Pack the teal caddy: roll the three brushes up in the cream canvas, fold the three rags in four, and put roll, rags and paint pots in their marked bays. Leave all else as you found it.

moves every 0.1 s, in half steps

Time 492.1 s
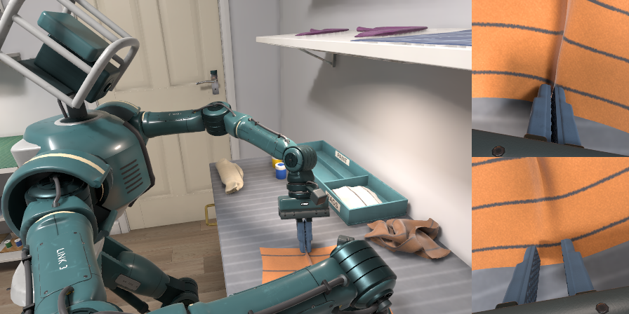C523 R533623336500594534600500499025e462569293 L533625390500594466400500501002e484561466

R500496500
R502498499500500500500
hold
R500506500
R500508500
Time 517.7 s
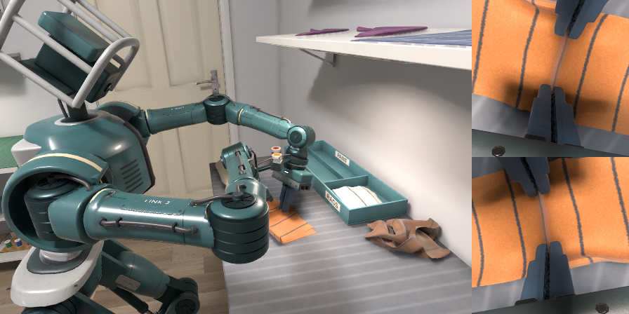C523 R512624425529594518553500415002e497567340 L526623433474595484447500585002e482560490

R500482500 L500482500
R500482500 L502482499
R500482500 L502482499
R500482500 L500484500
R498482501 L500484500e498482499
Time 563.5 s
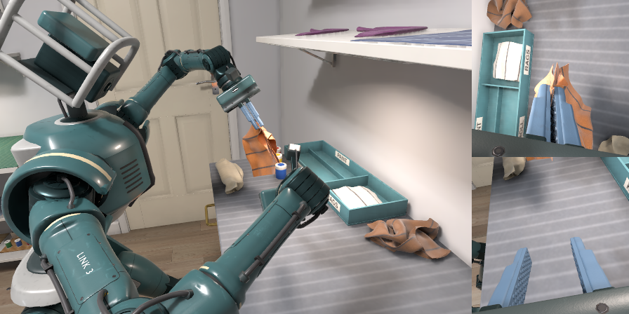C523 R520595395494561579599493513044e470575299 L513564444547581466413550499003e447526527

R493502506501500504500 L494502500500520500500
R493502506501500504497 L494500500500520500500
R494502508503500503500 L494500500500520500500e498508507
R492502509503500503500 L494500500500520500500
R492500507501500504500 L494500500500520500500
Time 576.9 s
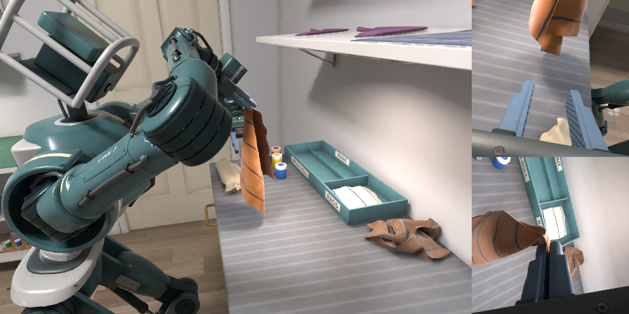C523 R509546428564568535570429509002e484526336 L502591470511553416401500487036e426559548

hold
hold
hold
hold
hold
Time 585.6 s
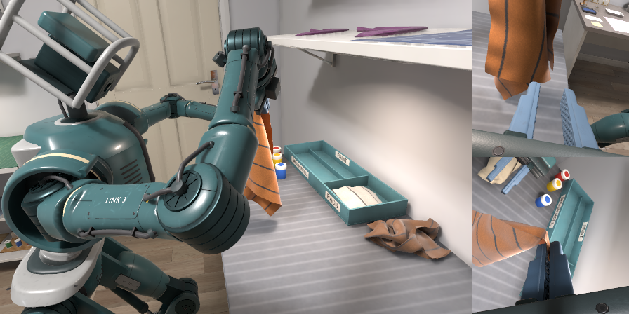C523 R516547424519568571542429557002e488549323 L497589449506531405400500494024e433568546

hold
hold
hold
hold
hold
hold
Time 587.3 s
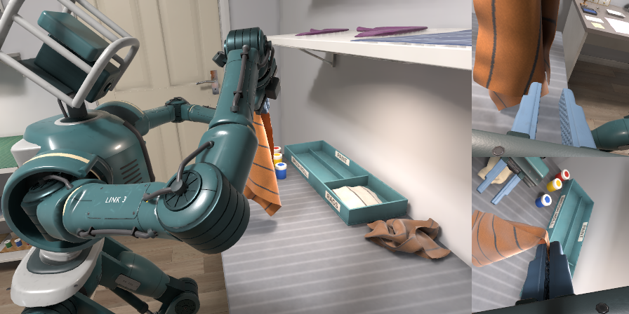C523 R516547424519568571542429557002e488548323 L497590440505531405400500494021e437572544

L501506475e516514491
L503506480e514514492
L501504483e511506495
L501506481
L501506481
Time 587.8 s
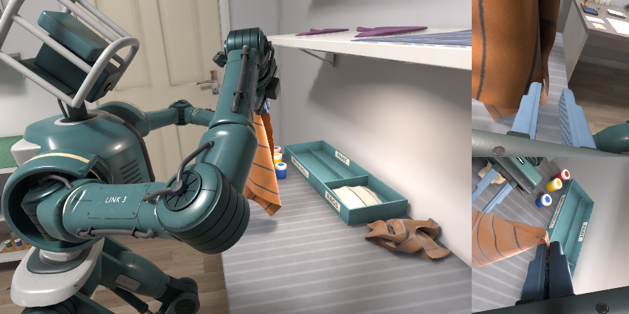C523 R516547424519568571542429557002e488548323 L497591434505531405400500494021e441574542

L501506481
L501506483
L501506483
L501504489
hold
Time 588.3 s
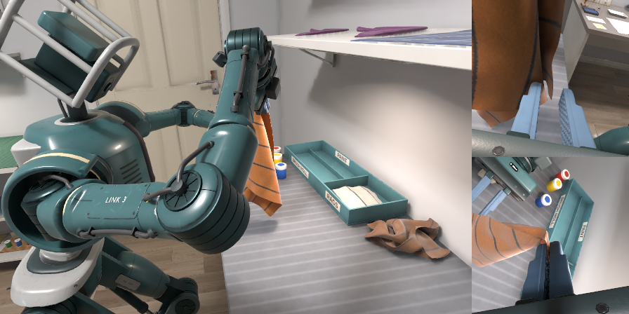C523 R516547424519568571542429557002e488548323 L498593430506531405400500494021e445575540

L500500500499500498500
hold
hold
hold
hold
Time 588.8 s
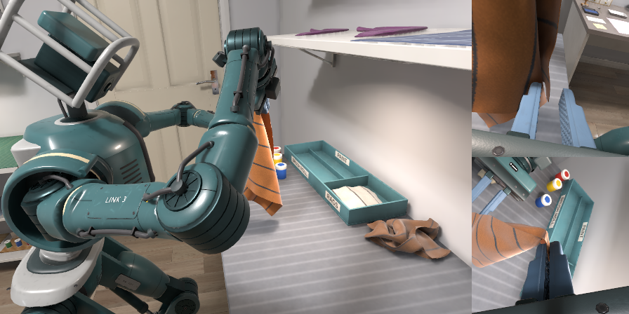C523 R516547424519568571542429557002e488548323 L498593430506531405400501494021e445575540

hold
hold
hold
hold
hold
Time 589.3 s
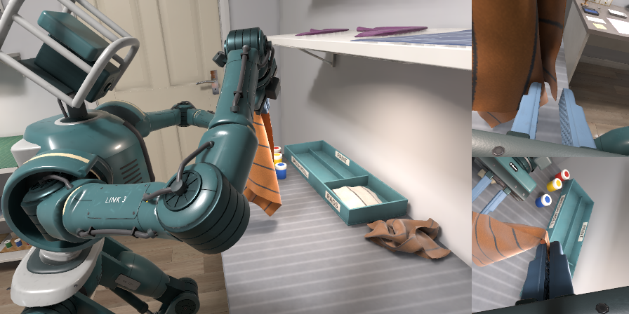C523 R516547424519568571542429557002e488548323 L498593430506531405400500494021e445575540

hold
hold
hold
hold
hold
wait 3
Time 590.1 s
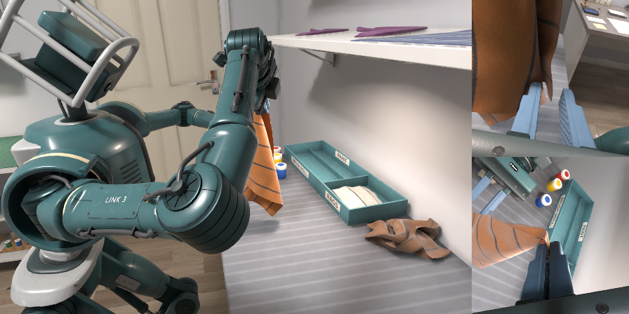C523 R516547424519568571542429557002e488548323 L498593430506531405400500494021e445575540

L494502495
L489502491
L490502486
L495502485
L499504484
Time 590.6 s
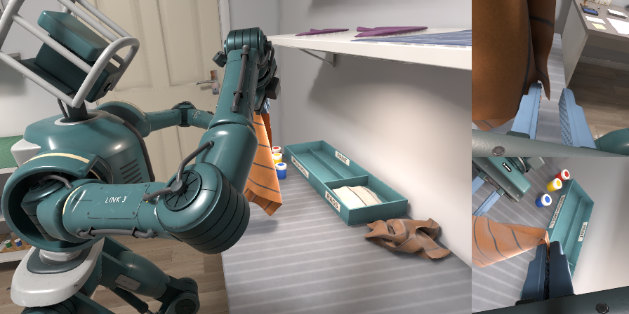C523 R516547424519568571542429557002e488548323 L496593427506531405400500494021e445575540

L500504485
L502502491
hold
hold
hold
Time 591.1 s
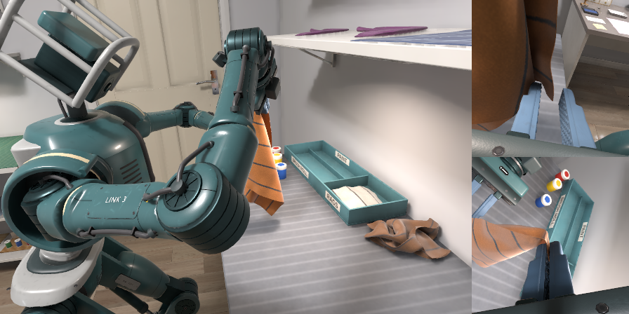C523 R516547424519568571542429557002e488548323 L496594425506531405400500494021e447576539

hold
hold
hold
hold
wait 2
L499500498498490501500
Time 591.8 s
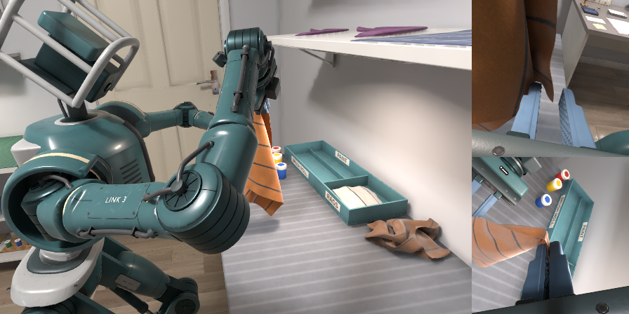C523 R516547424519568571542429557002e488548323 L496594425507531405400500493021e447576539

L501500496498480501500e492478507
L501500496500478500500
L501498498500478500500
L501498496500478500500
L500498494500478500500
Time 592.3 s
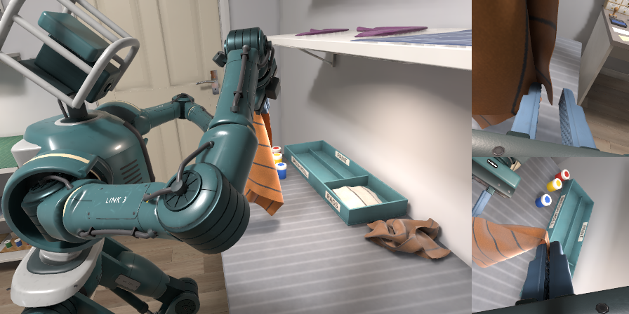C523 R516547424519568571542429557002e488549323 L496594424527531409404500472021e445567540

L498496492498478501500
L496496493498480501500
L499498496498480501500e520382456
L502500499501476502500
L502502501501476502500
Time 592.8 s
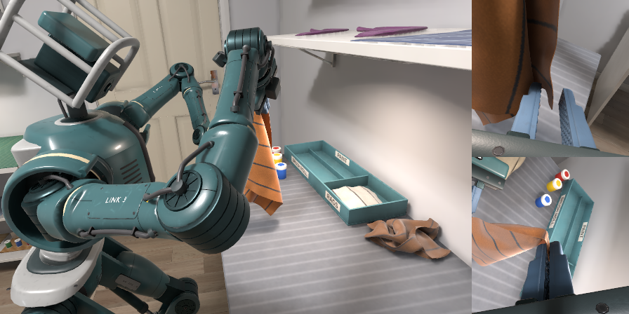C523 R516547424519568571542429557002e488548323 L496593424545531416412500452021e450538531

L502502499500478500500
L501504498500486500500
L502504493
L502504493
L502504493
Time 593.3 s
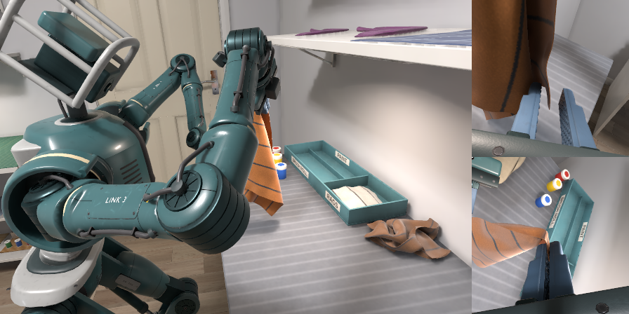C523 R516547424519568571542429557002e488548323 L497594423552530420416500445021e454530524

hold
L499500498
hold
hold
hold
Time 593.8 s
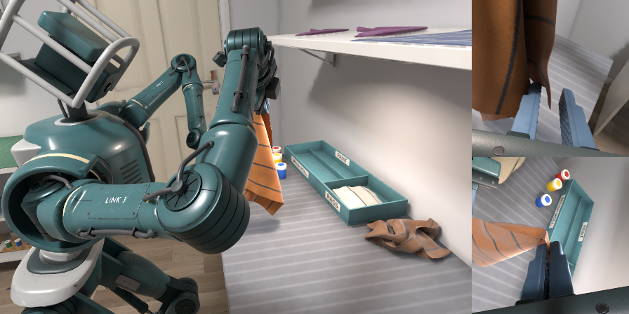C523 R516547424519568571542429557002e488548323 L497595422552530420416500445021e454530523

hold
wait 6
L500500500500500500479
hold
hold
hold
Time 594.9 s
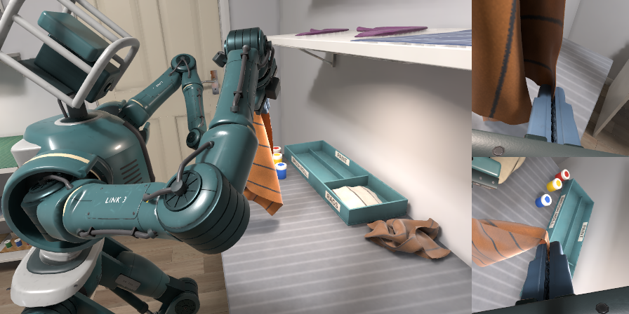C523 R516547424519568571542429557002e488548323 L497595422552530420416500445002e454530523

hold
hold
hold
hold
hold
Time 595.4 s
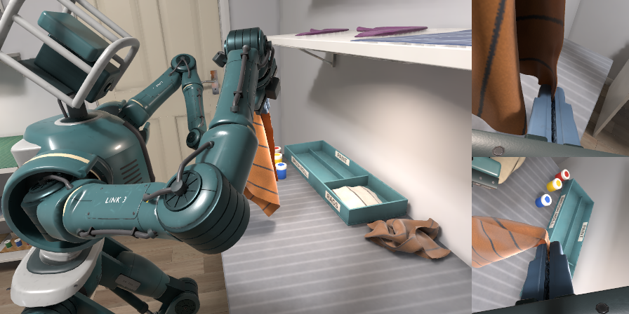C523 R516547424519568571542429557002e488548323 L497595422552530420416500445002e454530523

hold
hold
hold
hold
hold
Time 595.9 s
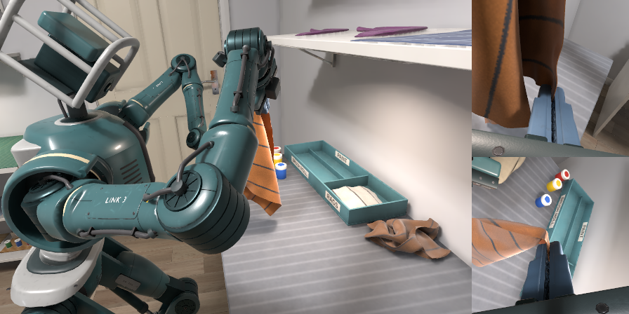C523 R516547424519568571542429557002e488548323 L497595422552530420416500445002e454530523

hold
hold
hold
hold
R503500497499502498500 L500496506502510501500
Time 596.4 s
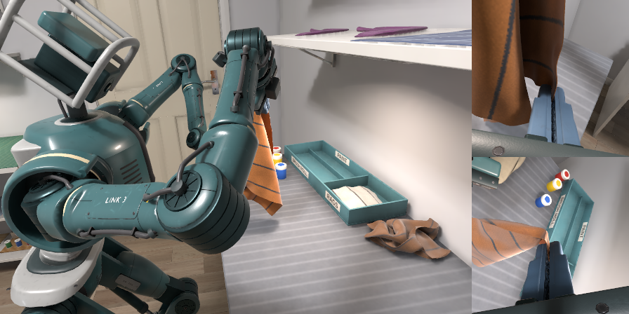C523 R516547424519568571542429557002e488548323 L496595422551531420416500446002e454530523

R505502494499506498500 L500492515504518501500
R503502495500506500500 L500490521506522500500
R503502495498506501500 L499492523507524502500
R505502494498508501500 L501494525507522502500
R503502495500508500500 L504496528509520502500e465620552
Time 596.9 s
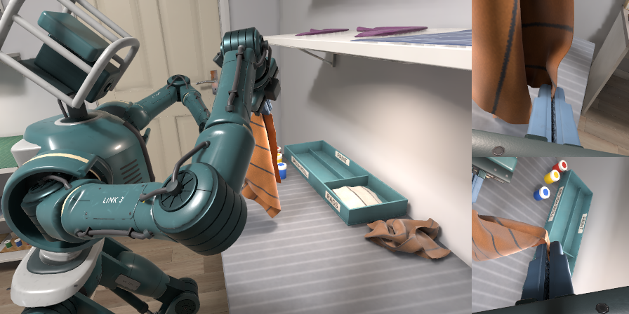C523 R517548422524569569545430555002e487548322 L497592428533536413406501465002e444549539

R504502493499506498500 L502496529509522502500e474592531
R504502493499506498500 L499494525506524500500
R502502493500508500500 L499492523504524501500
R502500493500508500500 L498492521505522503500
R504500493500506500500 L498492521507522502500
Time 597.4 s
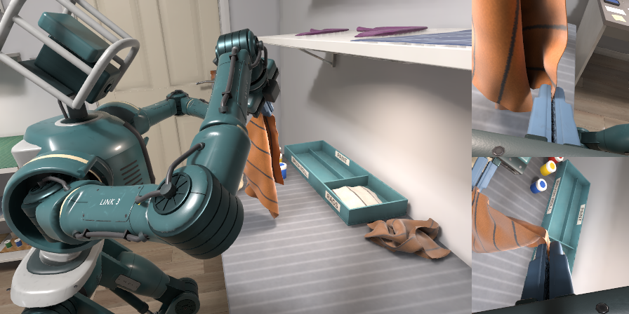C523 R517548421529569567548429552002e486548320 L496590434515541410401501483002e440564543

R504502493498508501500 L498492521509522502500
R506504492498510501500 L502484520513512496500
R507504489499510498500 L504476520519500492500
R509506487499510498500 L504474520522494489500
R509506487500512500500e493494490 L506474519524492489500
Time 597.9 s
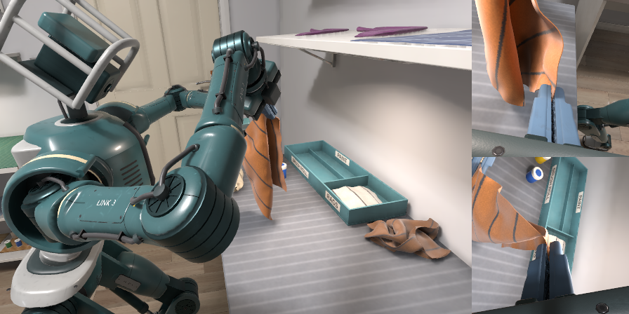C523 R520549418536569563552429547002e485547319 L497585440512555417401508491002e440560543

R509506489498512501500e493492490 L506474521524494489500
R509506487498510499500 L504472520522494489500
R509506487498510499500 L504472520522494489500
R509504487500512500500 L506472521524494489500
R509506489500512500500 L506474521524494489500
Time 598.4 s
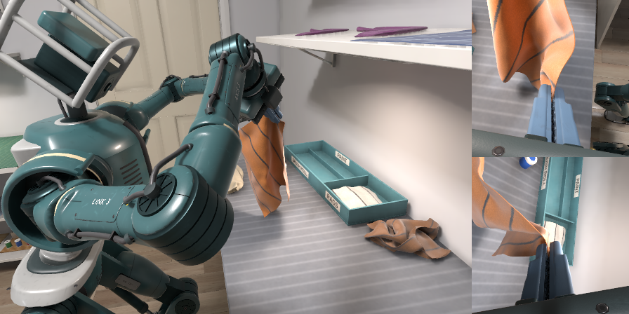C523 R522551415542569559557430543002e484546317 L498578446522569431403519488002e438550542

R509506489499512498500 L506474519521492487500e492464494
R507504489499510498500 L506476513519490488500
R504504493498506501500 L506480507520486490500
R505506494498504501500 L507482504517484489500
R505506494500506500500 L506482505516484489500
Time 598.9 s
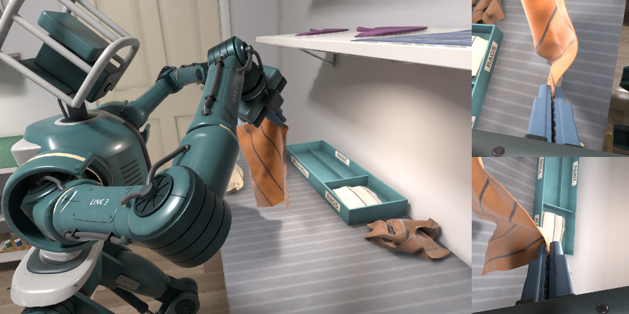C523 R524552412547570554559429539002e483546316 L500571449538577450408534481002e438541540

R504504493500506500500 L506482505516484489500
R504504493500506500500 L507482504517484489500
R505504494500506500500 L507482504518484490500
R505504494500504500500 L506482505518482490500
R505504494500504500500 L506482507517482489500
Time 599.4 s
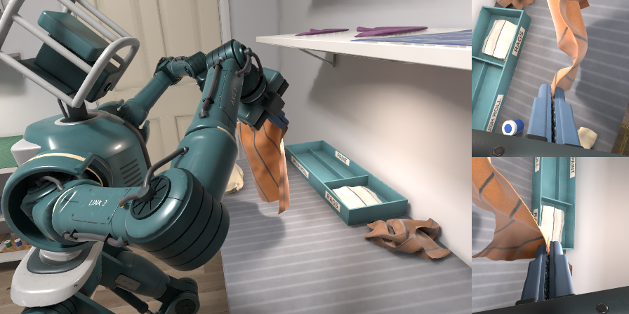C523 R525553410550570552561429536002e482546315 L502566451553580470415546474002e439532535

R504504493500506500500 L506482505517484489500
R504504493498506501500 L506480505516484489500
R505504494498506501500 L506480505516484489500e500460473
R505504494499506498500 L504480507518484490500
R502504493499506498500 L504480507518484490500
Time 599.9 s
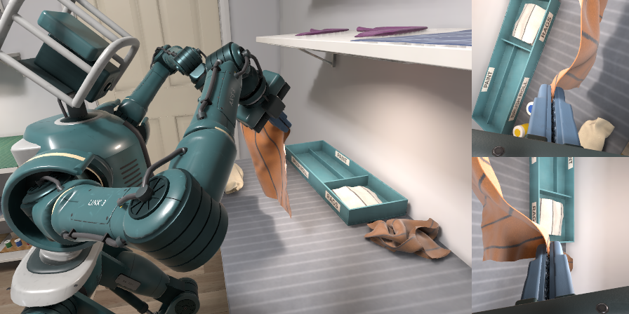C523 R526555408553570548562429533002e482546315 L503561452564577492425559470002e440522528

R504504493500506500500 L506480505516482489500
R505504494 L506480505517482489500
R505504494500504500500 L504480505518484490500
R505504494500506500500 L504480505516486491500
L503488503508490493500
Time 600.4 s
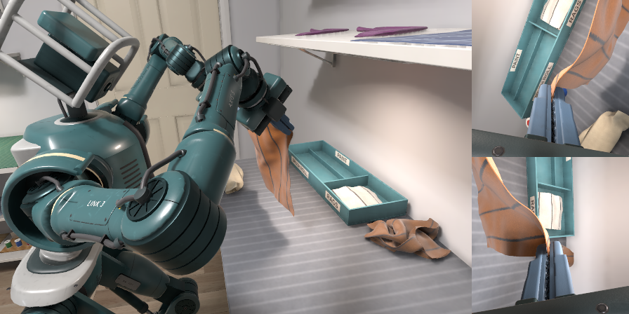C523 R527556407555570546564429530002e482546314 L504555454570570513436570470002e441514519

R499500498 L501496502503496497500
hold
L500500500
hold
hold
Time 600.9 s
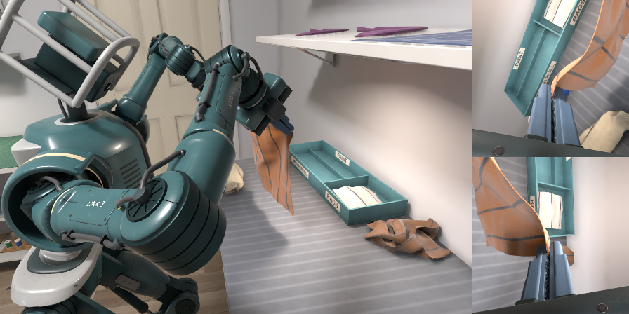C523 R527556407555570546564429530002e482546314 L504555454570569514436571470002e441513518

hold
hold
hold
hold
hold
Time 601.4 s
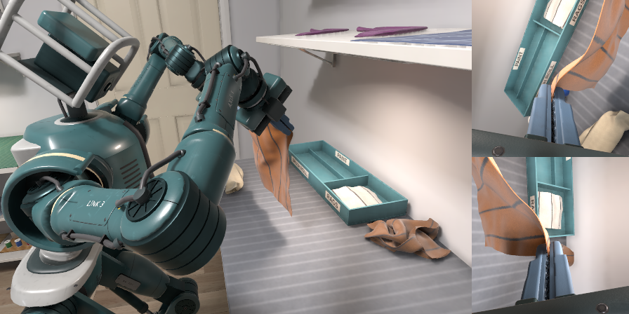C523 R527556407555570546564429530002e482546314 L504555454570570514436571470002e441513518

hold
hold
hold
R512504505501502496500 L510504505503500497500
R524506510502502491500 L520506513506498492500
R528508510502502491500 L525508515506498492500
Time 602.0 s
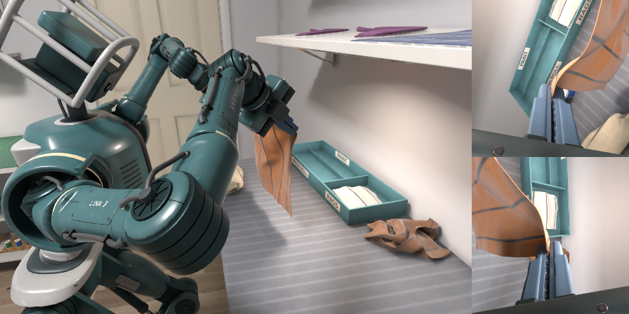C523 R530557408558567545561427529002e482547315 L507556456573567517439574471002e442513518

R528508509503502489500 L525508514506498492500
R526508509503504489500 L523508514506498492500e503498495
R526508509503504489500 L523508514506498492500
R526506509503504491500 L523508514505496490500
R526506511503502491500 L525508514505496490500
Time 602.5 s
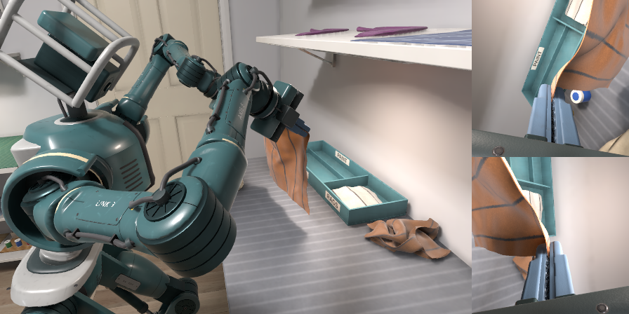C523 R537558410565561545555421526002e484549316 L513558459577560522445579474002e444514517

R524506510502502491500 L522506512506498492500
R521508508502500493500 L518506511505500494500
R519506507503500495500e500500500 L517506509503500495500
R517506508505500494500e501500502 L517506508503500495500
R517506508505500494500e504504505 L517508508503500495500
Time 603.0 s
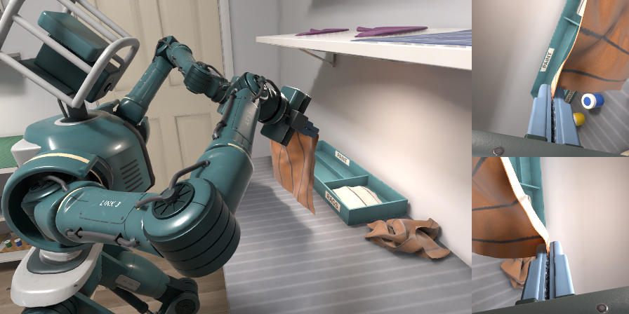C523 R543561413570555547550417524002e485550317 L519560462580555525450584477002e446515517

R517506509503500495500e506508505 L517508508503500495500
R517506509503500495500e507508508 L519506509502500493500
R517506508503500495500e506510507 L517506509
R514506506501500496500 L512506507501500496500
R509504503501500496500 L509504503
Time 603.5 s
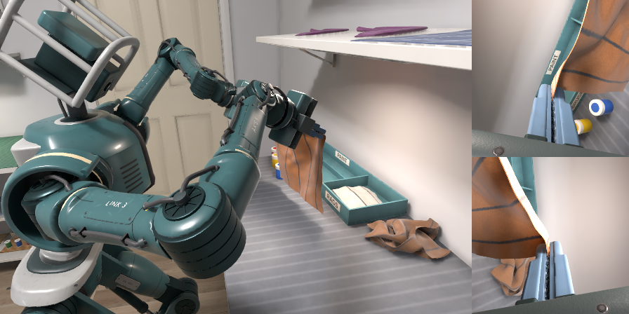C523 R547562415572551547546414522002e487553319 L524562464582551525454586478002e447517518

R507504502 L507504502501500498500
R507506502 L505504503
R502506501 L502506501
R498506499 L498506501
R495506497 L495506497501500502500
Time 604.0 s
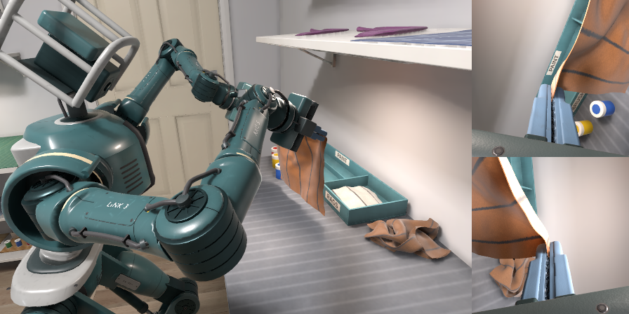C523 R548563415572551548546414522002e487554319 L524563465583550526455586478002e448518518

R495508497501500502500 L495508497499500502500
R491512497497500505500 L490512495497500505500
R486516494496500507500 L486516494498500507500
R483518491496500507500 L483518492498500507500
R483518491498500507500 L483518491496500507500
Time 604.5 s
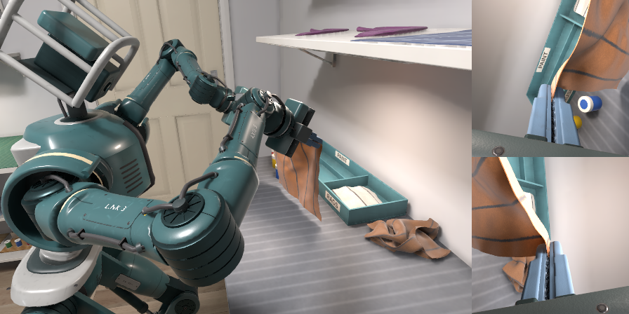C523 R545568413569555546550417524002e486554318 L521567463580555524450583477002e449518518

R483518492498500507500 L483518491496500507500
R483518492496500507500 L483518492496500507500
R483520492496500507500 L483518492496500507500e499498496
R483520492496500507500 L483520491496500507500
R478524490495500510500 L478524488497500509500
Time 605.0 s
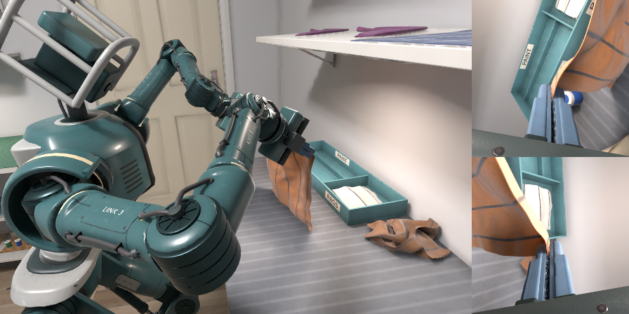C523 R540573411565562544556422527002e485555316 L516572460576562522444578473002e449518517

R473530487494500514500 L471530488493500512500
R469534486494500514500 L469534486494500514500
R468534484492500515500 L469534486494500514500
R470534484492500515500 L471534486492500515500
R471534486492500515500 L471534486492500515500
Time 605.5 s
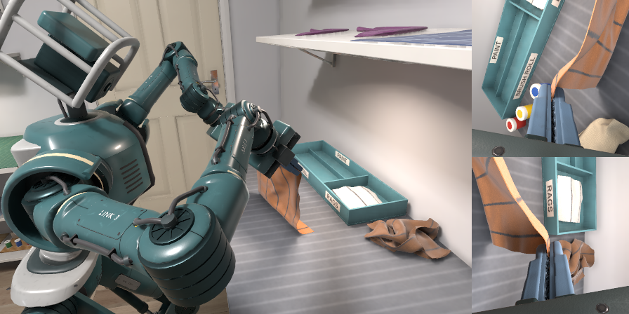C523 R531582407556573540566432532002e484556314 L508582457567572518434568468002e451520517

R469534488494500514500 L471534486492500515500
R469534486494500516500 L470532484494500516500
R473532485492500517500 L471532486492500517500e507504496
R473532487491500517500 L471532486492502517500
R471532488491500517500 L471530488492502517500
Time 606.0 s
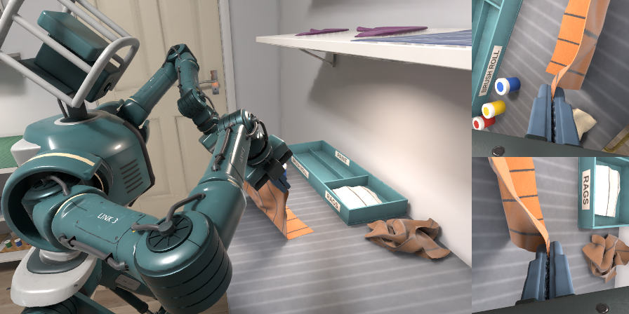C523 R523591404544583534575445536002e483558312 L499591453555582513425556465002e454522517

R473530487492500517500e498496499 L473528487491500517500
R475530486492500517500 L475528486491500517500
R474528489492500517500 L473530487492500517500
R473530487492500517500 L473530487492500517500
R474528489492500515500 L474528489492500515500
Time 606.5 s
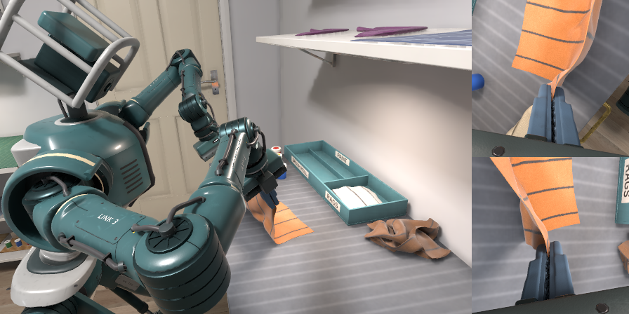C523 R517598400532590529582458539002e483558312 L493598449543590507418542461002e457526517

R485518492495500510500 L484518494495500510500
R495506497 L495506497
hold
hold
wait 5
L501500502
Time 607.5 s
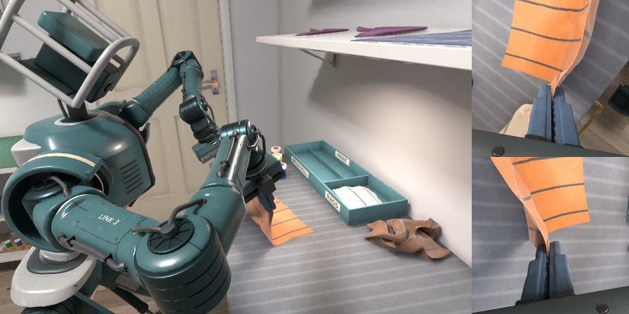C523 R515601399528592527584463540002e483558312 L491600449539592505416537460002e457527518

R506502505497500505500 L508502506497500505500
R512506507493500512500 L514506511495500512500
R515508508492500515500 L517508514492500515500
R515506508494500514500 L519506513492500515500
R514504506494500514500 L517506514494500514500
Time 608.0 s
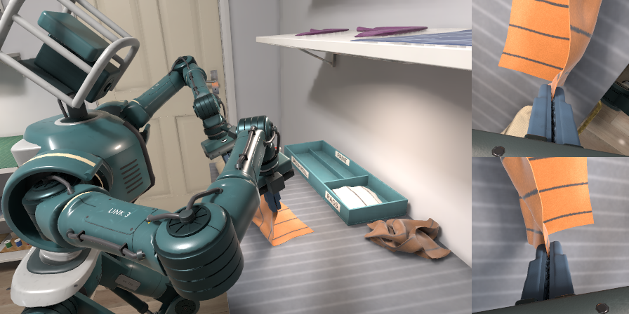C523 R518602401517596522587475542002e486558317 L495601452528596499413525459002e456532522

R514506506494500514500 L517506514494500514500
R515506508492500515500 L517506514494500514500
R515506508492500515500 L518506511494500514500
R515510508493500512500 L518510511494500514500e504512505
R515516508494500514500 L518514511494500514500e505512503
